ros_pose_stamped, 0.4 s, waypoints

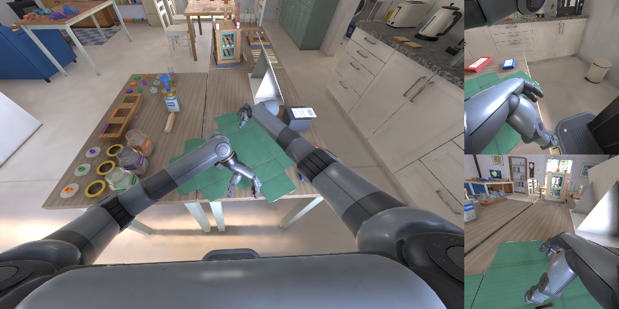R 784 -77 854, 5 50 -86, 100 -7 1, 83, tips 17 -3 124, 28 96 125, 6 97 125, -17 97 121. L 353 -54 867, -53 9 -85, -3 99 13, 83, tips 17 3 124, 28 -96 125, 6 -97 124, -17 -97 121. Base. Head -2 53. Camera 124 -3 1428, 59 -2 -80, -4 -100 0
right_pose: {position: {x: 0.7836, y: -0.0768, z: 0.8537}, orientation: {x: -0.704, y: -0.660, z: -0.197, w: 0.174}}
right_gripper: {position: 0.0828}
right_thumb: {thumb_x: 0.0168, thumb_y: -0.0029, thumb_z: 0.1235}
right_index: {index_x: 0.0281, index_y: 0.0962, index_z: 0.1251}
right_middle: {middle_x: 0.0056, middle_y: 0.0965, middle_z: 0.1246}
right_ring: {ring_x: -0.0171, ring_y: 0.0969, ring_z: 0.1211}
left_pose: {position: {x: 0.3528, y: -0.0537, z: 0.8666}, orientation: {x: 0.033, y: -0.960, z: -0.057, w: 0.272}}
left_gripper: {position: 0.0829}
left_thumb: {thumb_x: 0.0170, thumb_y: 0.0029, thumb_z: 0.1238}
left_index: {index_x: 0.0281, index_y: -0.0963, index_z: 0.1248}
left_middle: {middle_x: 0.0056, middle_y: -0.0967, middle_z: 0.1244}
left_ring: {ring_x: -0.0171, ring_y: -0.0968, ring_z: 0.1209}
base: {forward: 0.0000, left: 0.0000, turn_left: 0.000}
head: {pan: -0.041, tilt: 0.934}

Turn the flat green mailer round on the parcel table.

right_pose: {position: {x: 0.7838, y: -0.0772, z: 0.8474}, orientation: {x: -0.704, y: -0.659, z: -0.196, w: 0.175}}
right_gripper: {position: 0.0826}
right_thumb: {thumb_x: 0.0170, thumb_y: -0.0034, thumb_z: 0.1242}
right_index: {index_x: 0.0279, index_y: 0.0964, index_z: 0.1251}
right_middle: {middle_x: 0.0056, middle_y: 0.0967, middle_z: 0.1246}
right_ring: {ring_x: -0.0174, ring_y: 0.0967, ring_z: 0.1211}
left_pose: {position: {x: 0.3532, y: -0.0535, z: 0.8608}, orientation: {x: 0.034, y: -0.960, z: -0.057, w: 0.272}}
left_thumb: {thumb_x: 0.0171, thumb_y: 0.0029, thumb_z: 0.1238}
left_index: {index_x: 0.0280, index_y: -0.0967, index_z: 0.1251}
left_middle: {middle_x: 0.0056, middle_y: -0.0971, middle_z: 0.1244}
left_ring: {ring_x: -0.0172, ring_y: -0.0966, ring_z: 0.1209}
